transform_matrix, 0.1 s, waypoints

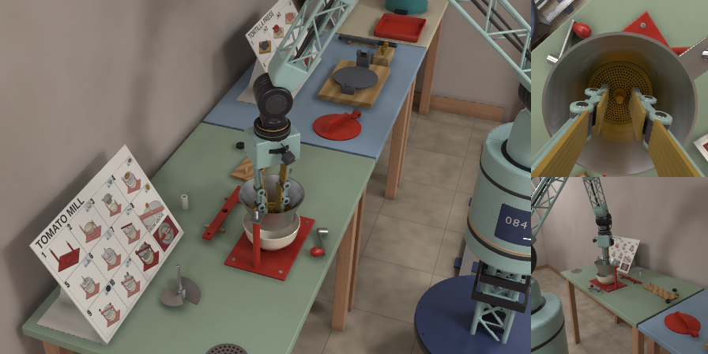R 410 -625 122, -1 0 -100, 72 -70 0, 34. Base. Camera 1757 -106 1270, -75 -30 -59, -37 93 0
matrix: 0.697 0.717 -0.008 0.410 0.717 -0.697 -0.003 -0.625 -0.008 -0.003 -1.000 0.122; gripper: 0.034
base: 0.000 0.000 0.000

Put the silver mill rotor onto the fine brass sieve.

matrix: 0.698 0.716 0.000 0.411 0.716 -0.698 -0.005 -0.626 -0.003 0.003 -1.000 0.165
